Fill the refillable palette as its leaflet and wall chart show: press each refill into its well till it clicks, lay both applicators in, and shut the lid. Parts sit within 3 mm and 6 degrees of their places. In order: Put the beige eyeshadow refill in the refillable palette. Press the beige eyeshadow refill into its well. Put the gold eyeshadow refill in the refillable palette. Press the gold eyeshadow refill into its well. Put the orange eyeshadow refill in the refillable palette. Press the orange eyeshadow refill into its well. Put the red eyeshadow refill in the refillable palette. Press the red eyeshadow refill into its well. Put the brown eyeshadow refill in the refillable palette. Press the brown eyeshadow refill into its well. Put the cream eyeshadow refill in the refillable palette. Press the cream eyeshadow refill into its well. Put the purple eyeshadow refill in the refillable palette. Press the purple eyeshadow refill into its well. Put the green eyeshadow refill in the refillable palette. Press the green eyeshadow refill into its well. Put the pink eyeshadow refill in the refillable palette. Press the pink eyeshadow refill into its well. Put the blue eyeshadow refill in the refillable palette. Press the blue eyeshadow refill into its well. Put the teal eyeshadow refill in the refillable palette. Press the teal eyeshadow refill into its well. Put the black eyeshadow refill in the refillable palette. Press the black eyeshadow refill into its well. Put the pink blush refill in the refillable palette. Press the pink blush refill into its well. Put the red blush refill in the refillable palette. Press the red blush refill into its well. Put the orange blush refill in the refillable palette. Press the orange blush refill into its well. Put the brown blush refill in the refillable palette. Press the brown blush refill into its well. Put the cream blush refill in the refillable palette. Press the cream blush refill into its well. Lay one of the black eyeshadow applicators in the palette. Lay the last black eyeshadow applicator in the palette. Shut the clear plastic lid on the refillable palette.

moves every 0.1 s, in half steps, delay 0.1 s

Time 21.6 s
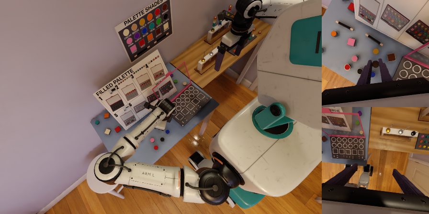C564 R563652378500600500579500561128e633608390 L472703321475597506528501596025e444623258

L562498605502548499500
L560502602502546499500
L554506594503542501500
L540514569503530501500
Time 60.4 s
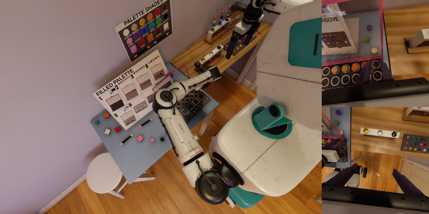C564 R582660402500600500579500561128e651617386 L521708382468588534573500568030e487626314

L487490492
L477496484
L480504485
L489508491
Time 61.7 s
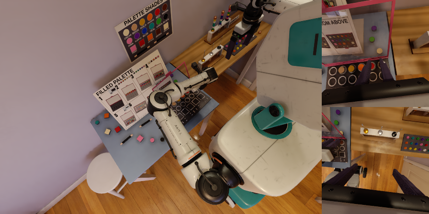C564 R582660402500600500579500561128e651617386 L517705379468589534573500568030e482624312

L470412501490498490500
L459404504487498487500
L453402505484498487500
L451402507483498485500
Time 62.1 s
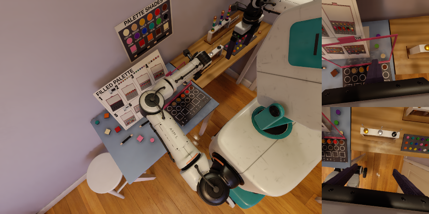C564 R582660402500600500579500561128e651617386 L510685379475593526572500569000e477615307

L446404510484498484500
L442414515484500484500
L438440523483500485500
L435464530484500487500
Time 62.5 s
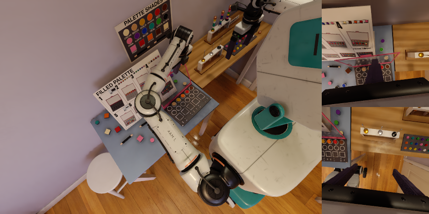C564 R582660402500600500579500561128e651617386 L497665382487598514572500570000e476610304

L440488529488502489500
L448514523489502491500
L455532519490502492500
L468540510492500496500
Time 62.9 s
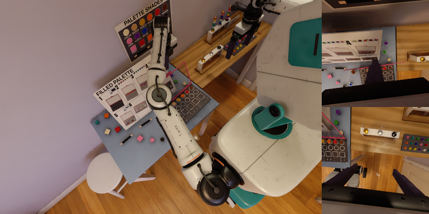C564 R582660402500600500579500561128e651617386 L485665387497600503573500569000e485611310

L482542502496500498500
L491530501497500499500
L496512501
hold
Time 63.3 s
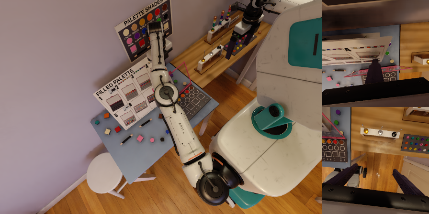C564 R582660402500600500579500561128e651617386 L482672388500600500573500568000e490616314

hold
L507496493
L518494483
L525492473e449486467
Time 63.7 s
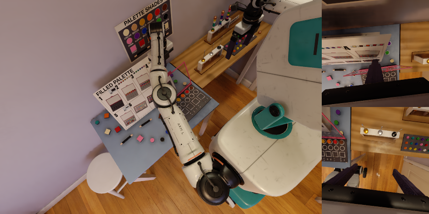C564 R582660402500600500579500561128e651617386 L483671387499600500573501568000e488616313

L532494466
L538496457
L543500454
L537504458
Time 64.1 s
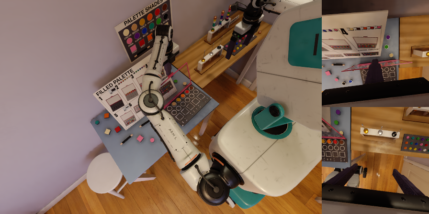C564 R582660402500600500579500561128e651617386 L490670379499600500573501569000e477614307

L529506468
L523506477
L518506480
hold
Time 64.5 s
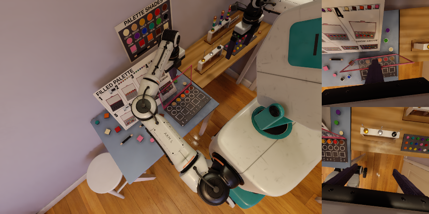C564 R582660402500600500579500561128e651617386 L497671372499600500573500569000e472614302

L498500504
L480492524
L468488534e525488515
L478490525e518490509
